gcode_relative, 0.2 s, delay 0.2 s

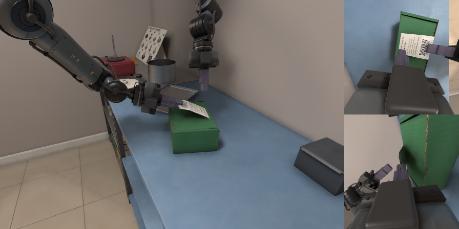R 179 -33 130, 96 11 -26, -26 -3 -97, 0. L 269 11 169, 5 -42 -91, -99 -11 0, 0. Base. Camera 182 -647 425, -4 88 -48, 100 3 -2

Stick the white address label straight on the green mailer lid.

T1 G91 G1 X-2.5 Y-0.1 Z-8.8 A0.0 B0.0 C0.0 S0.0
T2 G91 G1 X-2.1 Y-11.7 Z-17.7 A-0.8 B-0.1 C-0.1 S0.0
